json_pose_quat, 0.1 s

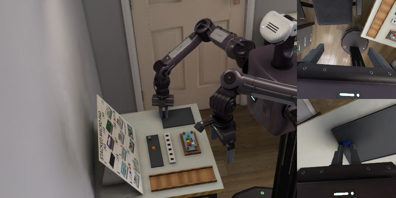R 391 -483 21, 8 15 -99, -88 47 0, 17. L 403 192 442, 0 0 -100, 0 -100 0, 110. Base. Camera 877 1077 1532, -20 -74 -65, -94 33 -9
{"right": {"position": [0.391, -0.483, 0.021], "rotation": [0.074, -0.514, 0.854, 0.045], "gripper": 0.017}, "left": {"position": [0.403, 0.192, 0.442], "rotation": [0.001, -1.000, 0.000, 0.001], "gripper": 0.110}, "base": [0.000, 0.000, 0.000]}

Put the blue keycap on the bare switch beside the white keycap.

{"right": {"position": [0.391, -0.482, 0.020], "gripper": 0.013}, "left": {"rotation": [0.000, -1.000, 0.000, 0.001]}}
